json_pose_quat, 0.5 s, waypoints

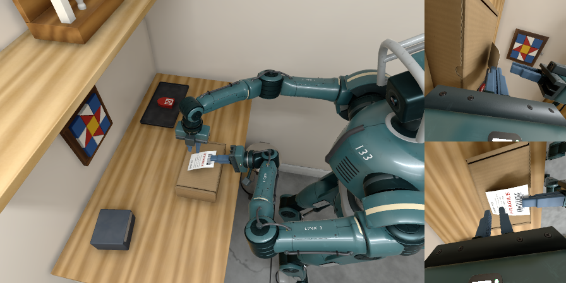R 597 -44 171, 2 -1 -100, -100 4 -2, 18. L 521 -38 130, 96 -3 -27, 27 1 96, 0. Base. Camera 434 489 934, 11 -60 -79, -99 -17 0
{"right": {"position": [0.597, -0.044, 0.171], "rotation": [0.004, -0.693, 0.721, -0.009], "gripper": 0.018}, "left": {"position": [0.521, -0.038, 0.130], "rotation": [0.437, 0.570, 0.558, 0.416], "gripper": 0.000}, "base": [0.000, 0.000, 0.000]}

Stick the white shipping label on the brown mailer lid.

{"right": {"position": [0.607, -0.037, 0.094], "rotation": [0.004, -0.699, 0.715, -0.009]}, "left": {"position": [0.521, -0.036, 0.095], "gripper": 0.001}}
